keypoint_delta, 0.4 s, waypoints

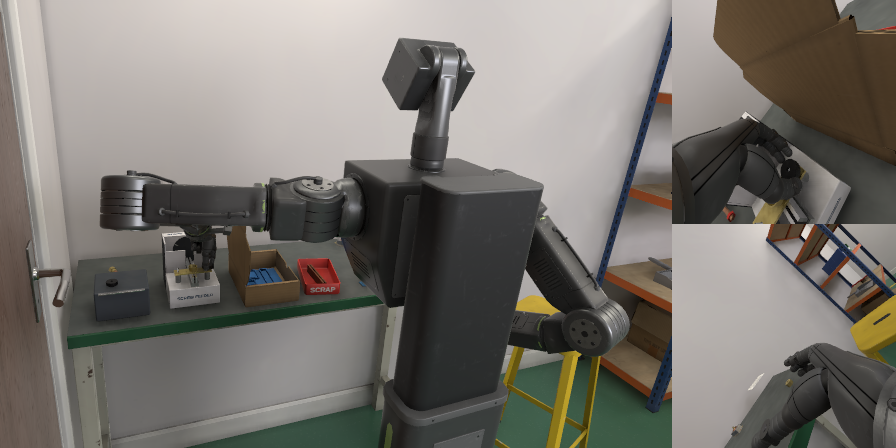R 327 563 1215, -64 -6 76, 77 -4 64, 81, tips 13 -10 103, 18 89 104, 3 90 105, -11 90 102, -24 88 86. L -288 552 1156, 0 100 0, 5 0 -100, 27, tips 13 -19 104, 20 -59 105, 5 -59 105, -8 -35 53, -18 -33 48. Base. Camera 653, 3 34 94, 100 -8 0

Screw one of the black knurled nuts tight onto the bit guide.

R500500500499500500499500500i500500500r500500500 L500502499500501506498500497t500499500i500501500m500502500r500502502l500500501
